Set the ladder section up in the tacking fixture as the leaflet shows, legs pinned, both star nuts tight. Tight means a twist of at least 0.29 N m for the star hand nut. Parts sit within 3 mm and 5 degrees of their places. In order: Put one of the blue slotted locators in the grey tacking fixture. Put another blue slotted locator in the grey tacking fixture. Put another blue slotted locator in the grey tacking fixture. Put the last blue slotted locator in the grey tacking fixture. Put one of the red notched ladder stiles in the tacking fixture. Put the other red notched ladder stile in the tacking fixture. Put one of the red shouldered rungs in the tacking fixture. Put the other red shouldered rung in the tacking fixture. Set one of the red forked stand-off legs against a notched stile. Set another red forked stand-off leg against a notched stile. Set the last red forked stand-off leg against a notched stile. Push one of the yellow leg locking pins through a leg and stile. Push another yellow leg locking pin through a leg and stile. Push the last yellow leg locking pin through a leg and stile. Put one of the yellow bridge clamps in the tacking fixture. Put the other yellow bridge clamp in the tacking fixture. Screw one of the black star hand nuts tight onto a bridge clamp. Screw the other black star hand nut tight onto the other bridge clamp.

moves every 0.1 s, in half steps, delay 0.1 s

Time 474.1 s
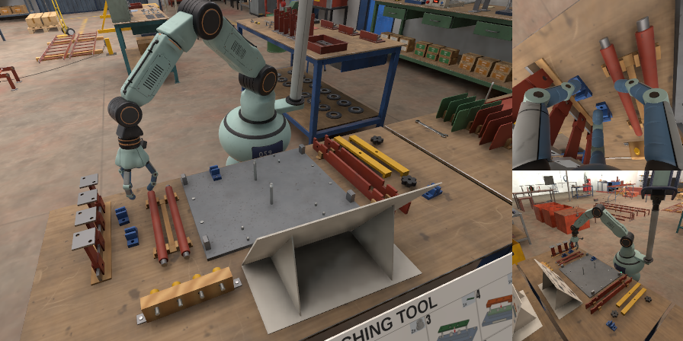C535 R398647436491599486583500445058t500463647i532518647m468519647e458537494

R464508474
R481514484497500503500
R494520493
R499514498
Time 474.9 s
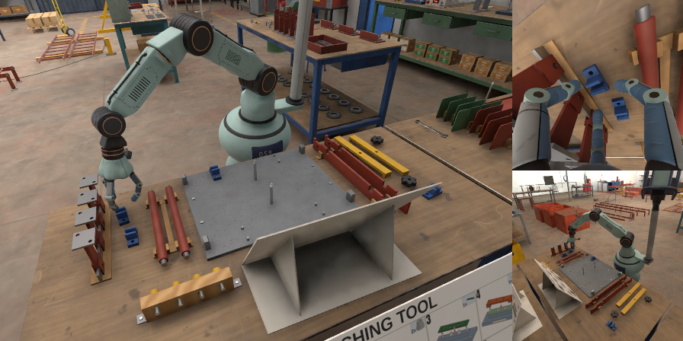C535 R389651430490598484584500446058t500463647i532518647m468519647e452545490

R498540492
R497546490499502498500m505497500
R496538493t500506500i495497500m505497500
R497524497t500505500i495497500m505497500
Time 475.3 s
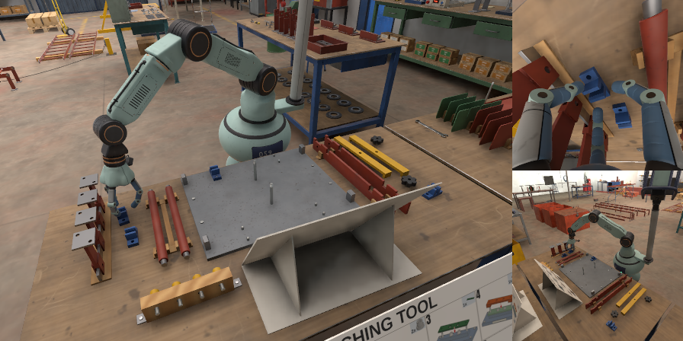C535 R389658428490598484584499445048t500469647i528516647m472516647e450550488

Rt500506500i495497500m505496500
Rt500506500i495497500m505496500
Rt500505500i495497500m505497500
Rt500501500i495497500m506497500
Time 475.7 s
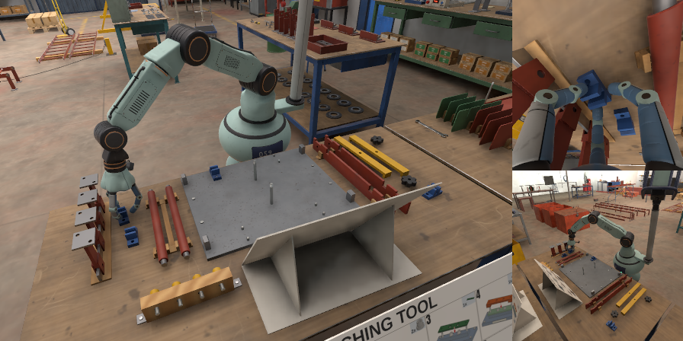C535 R389661428490598484583499445035t500475647i522513647m478513647e449552487

Ri495497499m501499499
Rt500499499i495497500
Ri495497500
hold
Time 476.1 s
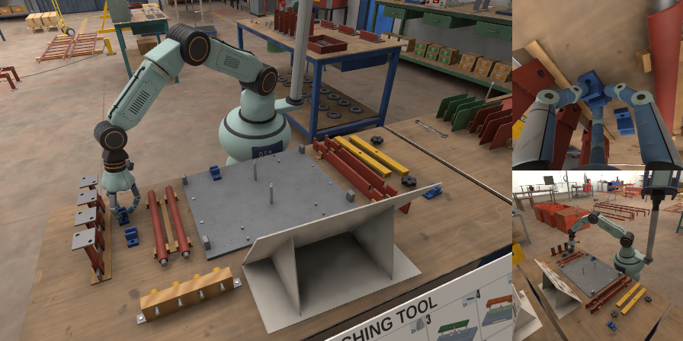C535 R389661428490598484583499445030t500475647i517510646m479512647e449552487

Ri495497500
Ri495497500
Ri498499499
Rt500506498i492496495m509495497
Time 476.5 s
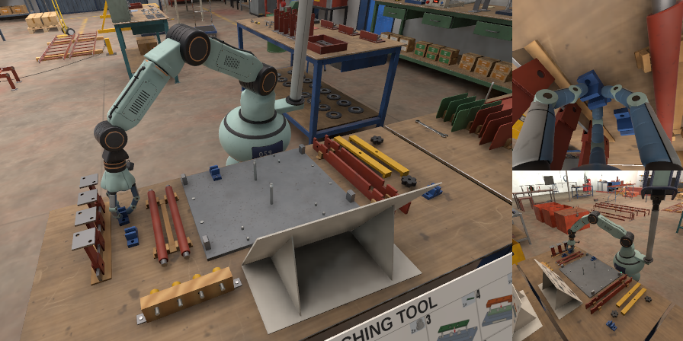C535 R389661428490598484583499445027t500475647i513507647m479512647e449552487

Rt500512496i487492491m515492493
Rt500514494i484491489m518490490
Ri485492491m516490491
R500496500t500512495
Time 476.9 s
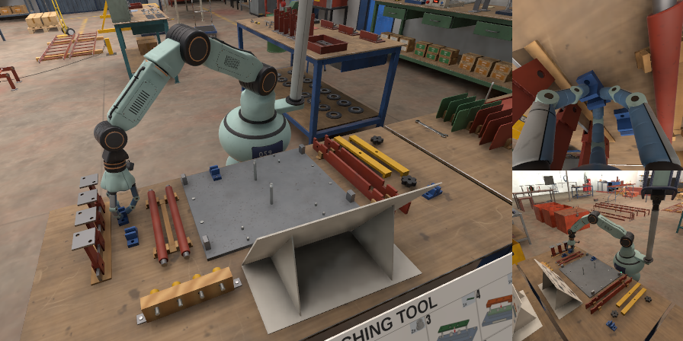C535 R389661428490598484583499445021t500477646i510505645m482512646e449552487

R502476499i486493492m514489492
R506454498
R522446496i487493492
R543448491t500514494i485492491m517487491
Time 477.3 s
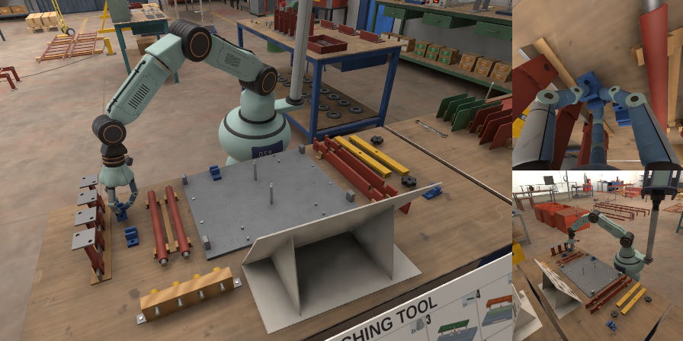C535 R391653427490598483583499445021t500477646i510505645m482511646e452547489

R570456483501502502500t500516493i483491489m519486489
R589468478t500518492i481490487m521485487
R599480476500502500500
R601488475
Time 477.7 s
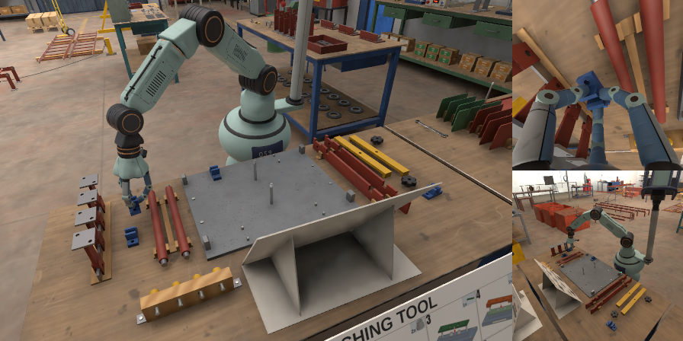C535 R406646423489598484583500444020t500477646i509505645m482511646e461540489

R603494475499504498500
R603496475
R603498475502502499500
R603500475502504499500
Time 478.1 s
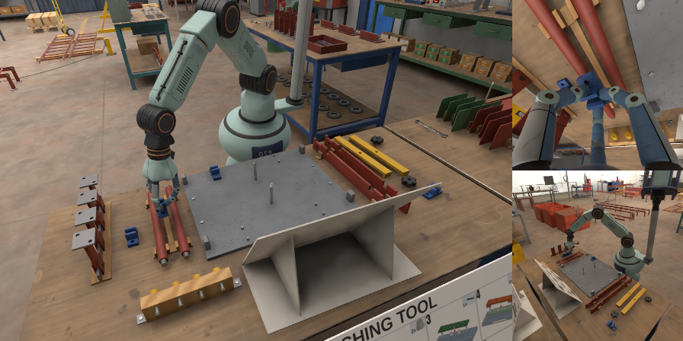C535 R429645418489598484581499442020t500478646i509505645m482511646e473534488

R605500474t500518491m521484486
R605498474500502500500
R603498477500504500500
R603498475
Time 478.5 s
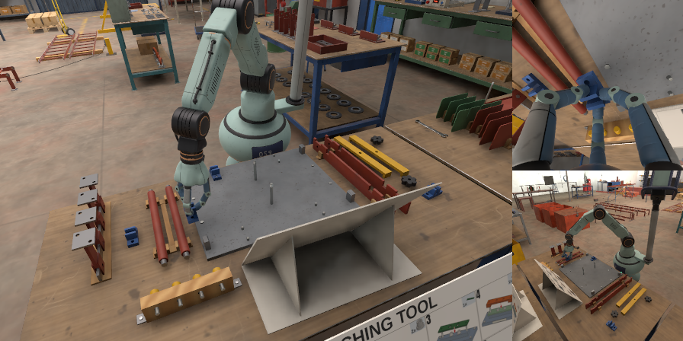C535 R452646412488598485580500440020t500478646i509505645m482511646e484532487

R603500475499502498500
R603500475499502498500i482490488m521483486
R595498477500502500500
R586498479500502500500
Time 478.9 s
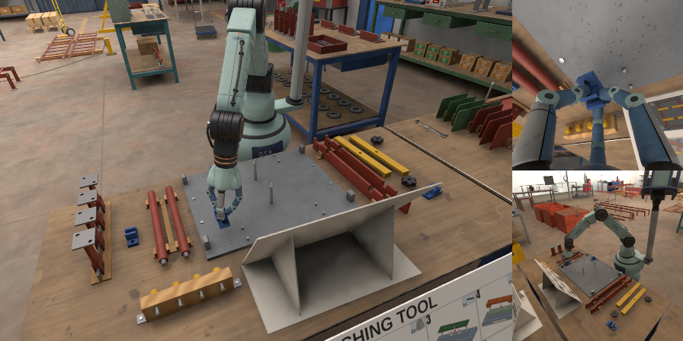C535 R475646406488598485578500438020t500478646i509505645m482511646e494532485

R562500486
R537500490
R517504495
R506508498
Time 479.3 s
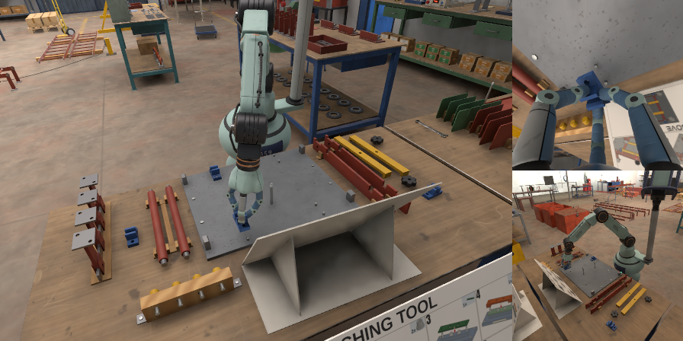C535 R487646403488598485578500437020t500478646i509505645m482511646e500534483

R502506499
Ri483491489
R501498502
R501498502
R500500500
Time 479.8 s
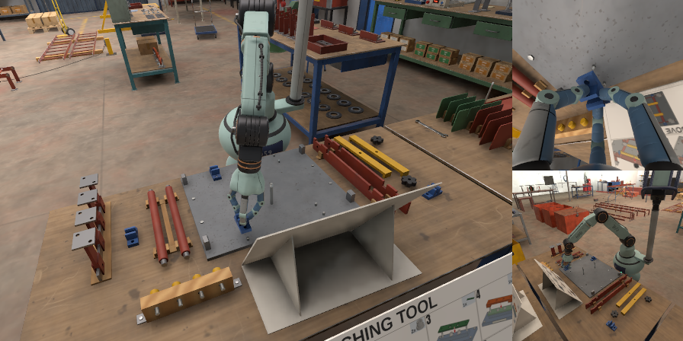C535 R487647403488598485578500437020t500478646i509505645m482511646e501534483

R502512501
R507526502502498501500
R507530502m520482485
R504528501501498502500
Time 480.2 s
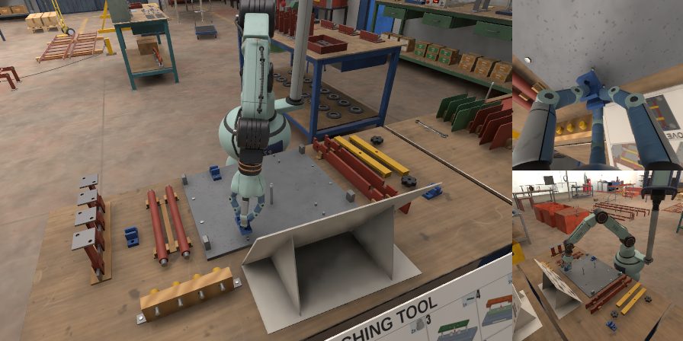C535 R488651403488598486579501438020t500478646i509505645m482511646e501536481

R503524503
R501518502
R500514500
R500516500i484491490
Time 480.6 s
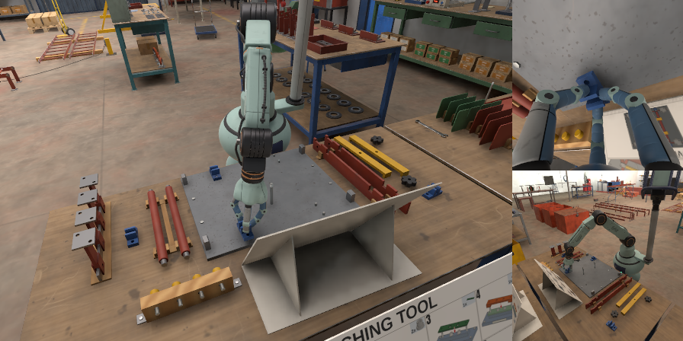C535 R489656404487598486579502439020t500477646i509505645m482510646e501538479

hold
R500502500
hold
hold
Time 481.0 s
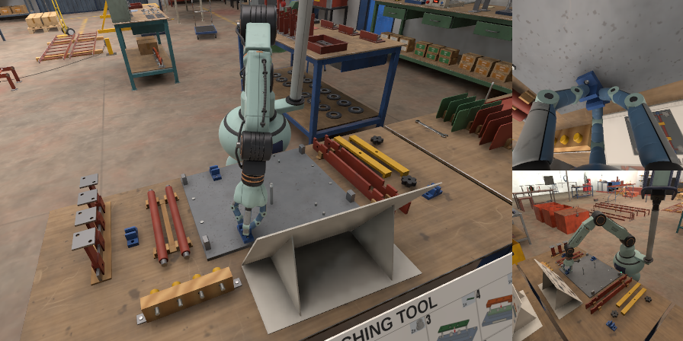C535 R489658404487598486579502439021t500477646i509505645m481511646e501539478

R500502500t500510496i492495496m511490494
Rt500499500i499500500m501500500
Rt500498500i502501500m498501500
Rt500496500i504502500m497502500
Rt500493500i513507500m494503500
Rt500492500i517510500m493504500
Rt500497500i513508501m497502500
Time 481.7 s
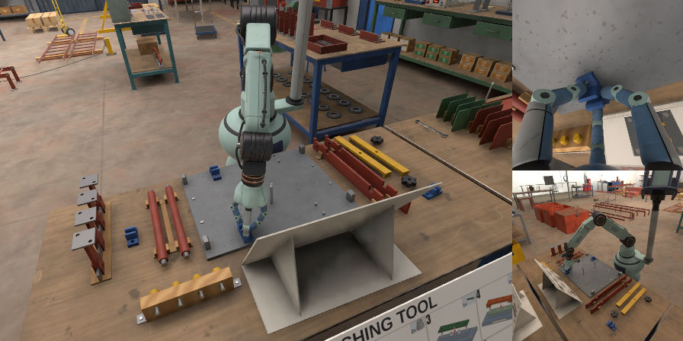C535 R489658404487598486579502439033t500471646i515509645m477513646e501539478

Rt500502500i507504501
Ri502501501
Rt500502501
hold
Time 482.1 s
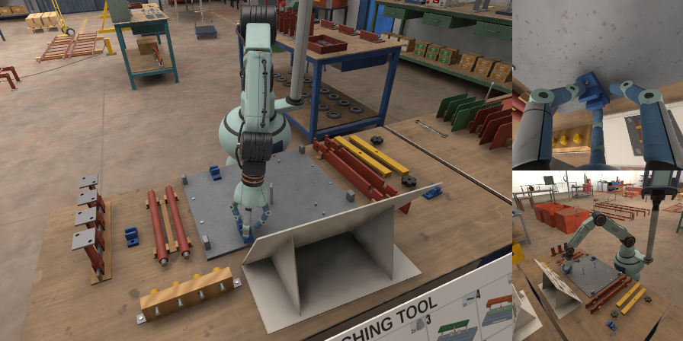C535 R489658404487598486579502439042t500471646i525515646m475515646e501539478

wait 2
R500482500t500492500i507504501m493504501
R498464501
R490460501502500499500i506503500
R475464500
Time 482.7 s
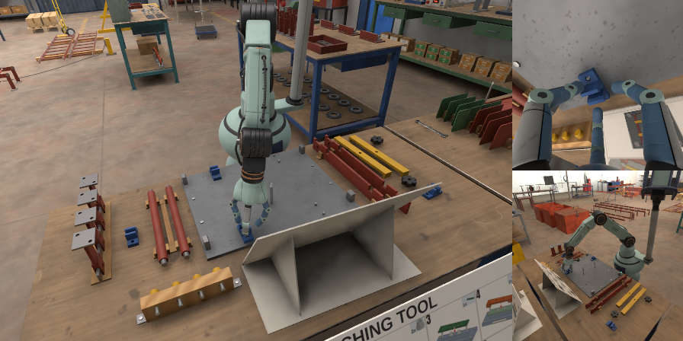C535 R488654404487598486579502439052t500466647i529517647m471517647e501537480

R448472499503500497500
R419478501503500497500
R403486501503500497500
R397492502505502497500
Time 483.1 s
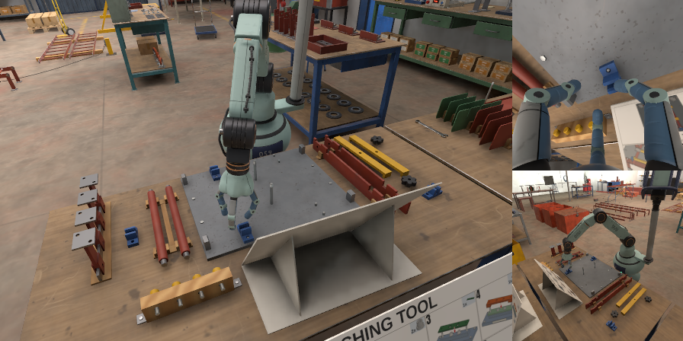C535 R477648404489599488579501439058t500463647i532518647m468518647e496535482

R395496501505502497500
R395498501505500495500
R395500501507502494500
R393500502507502496500
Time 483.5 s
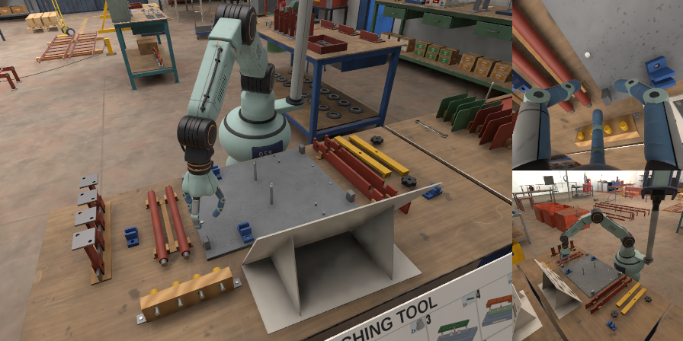C535 R454646404493599492579501438058t500463647i532518647m468519647e484539480

R395502501505502497500
R395502503505502495500
R395502503505500497500
R395502501505500497500
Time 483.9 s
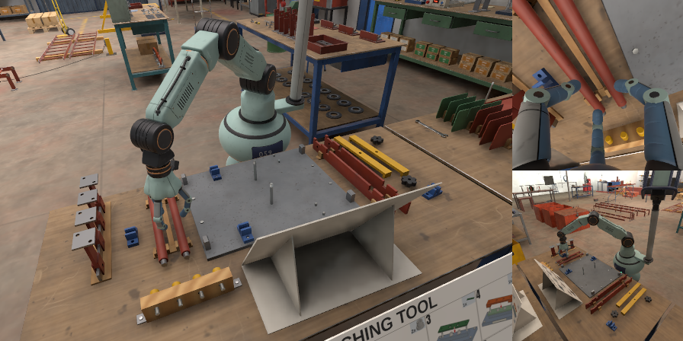C535 R431647405497600497578500437058t500463647i532518647m468519647e470548477

R402506499503502497500
R411510501503502497500
R436510502
R459512501
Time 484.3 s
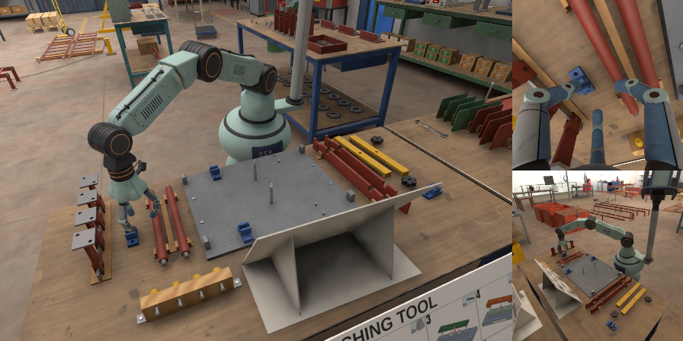C535 R410648406500600500578500437058t500463647i532518647m468519647e457563475

R481516499
R492520500
R498514501
hold
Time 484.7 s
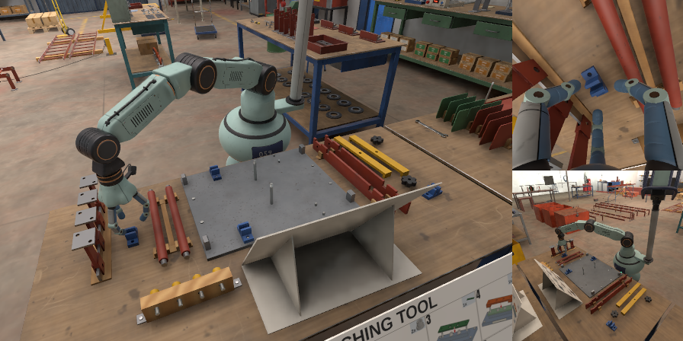C535 R404651406500600500578500437058t500463647i532518647m468519647e453569475

hold
R501518498t500506500i496498500m505497500
R501538496
R499542496t500506500i496498500m505497500
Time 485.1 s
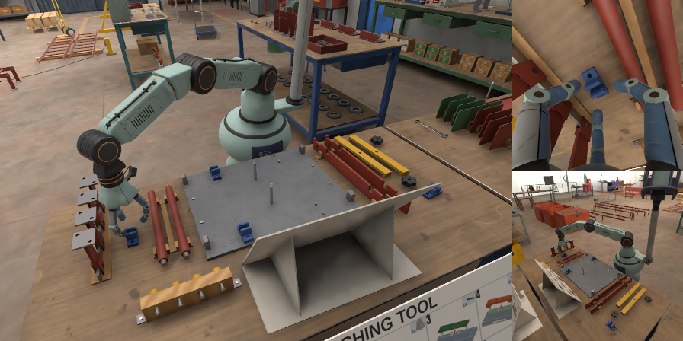C535 R404653406500600500578500437057t500464647i532518647m469518647e453570474

R499536498t500506500i496498500m505497500
R500520500t500506500i496498500m505497500
R500508500t500506500i496498500m505497500
Rt500506500i496498500m505497500
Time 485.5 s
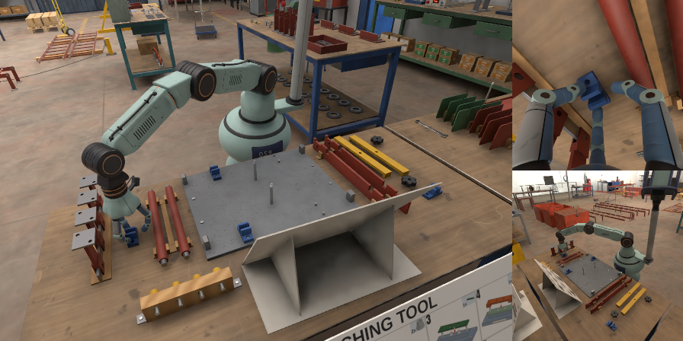C535 R404661405500600500577500437042t500472647i527515646m475515647e452574473

Rt500506500i496498500m505497500
Rt500500499i496498500m505497499
Rt500499499i496498500m501499499
Ri496498500
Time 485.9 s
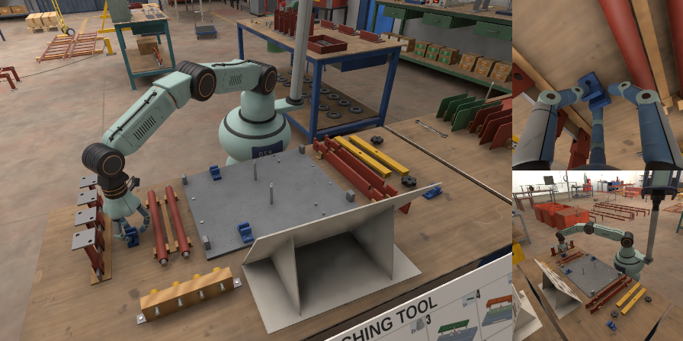C535 R404661405500600500577500437033t500477647i522513646m479512647e452574473

Ri496497500
Ri496497500
Ri496497500
Ri496498500
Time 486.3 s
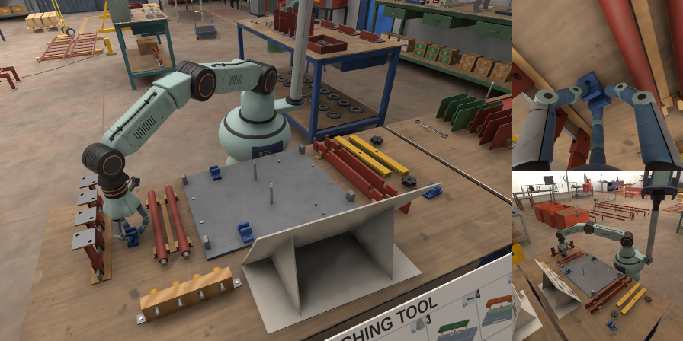C535 R404661405500600500577500437031t500475646i518510647m479512647e452574473

Ri496498500
Ri496498500
Ri496498500
Rt500504499i495497497m505497498
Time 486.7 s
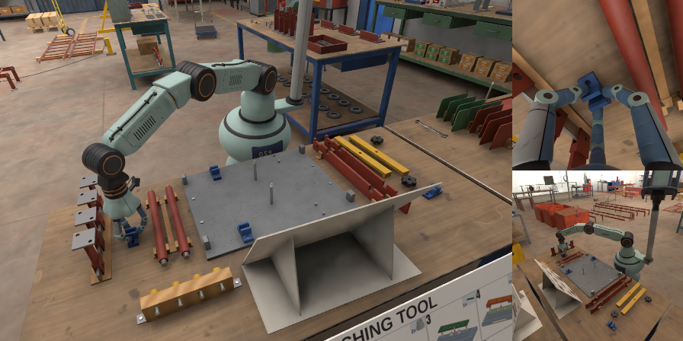C535 R404661405500600500577500437027t500475646i514508647m479512647e452574473

Rt500510497i488493493m512493495
Rt500514494i483490489m518489491
hold
Rt500513494
Rt500512495i487493492m515490492
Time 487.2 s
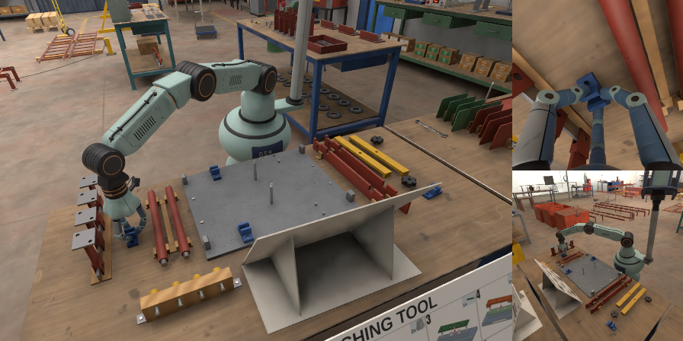C535 R404661405500600500577500437021t500478646i510506645m482512646e452574473

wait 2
R502478499
R504456501
R520446505t500513494i486493491m516488491
R541446508t500515493i484491490m518487489
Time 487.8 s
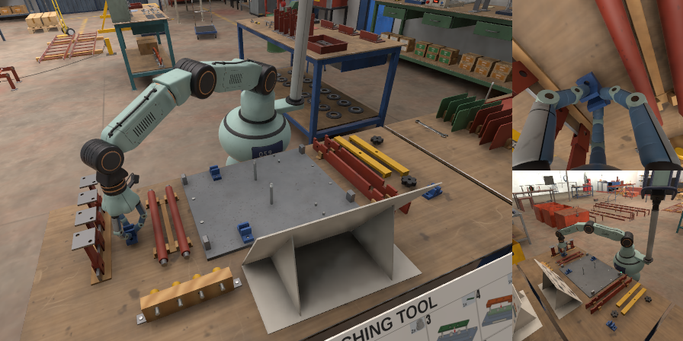C535 R404656405500600500577500437021t500478646i510506645m482512646e453572474

R567454509t500517492i482490488m520485487
R586466512m521485486
R597476514
R601486515t500518491
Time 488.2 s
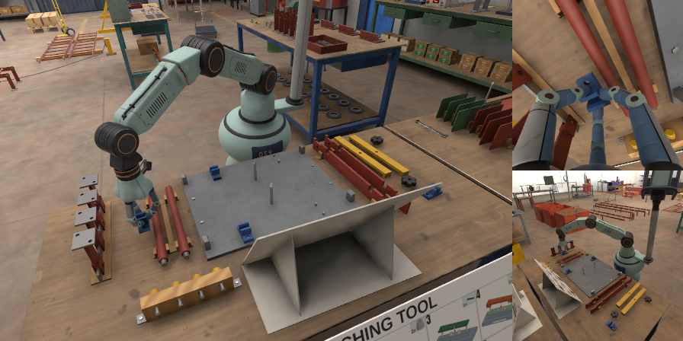C535 R418647407500600500577500437020t500478646i509505645m482511646e462555477

R604492516
R602496516
R602498516
R601498515
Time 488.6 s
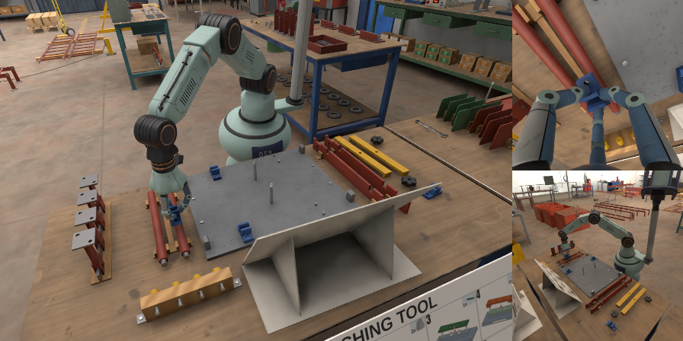C535 R440645410500600500577500437020t500478645i509505645m482511645e475543480

R601496515i483491489m520484487
R604498516
R604498516
R603498514499498498500
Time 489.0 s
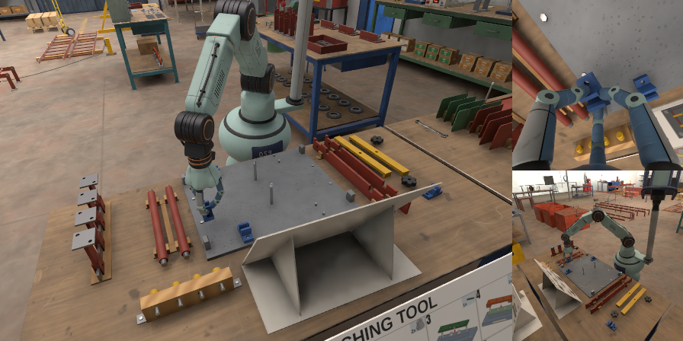C535 R463645414500600500577500437020t500478645i509505645m482511645e487535483

R601498515
R602498516
R604498516m520483486
R603498514
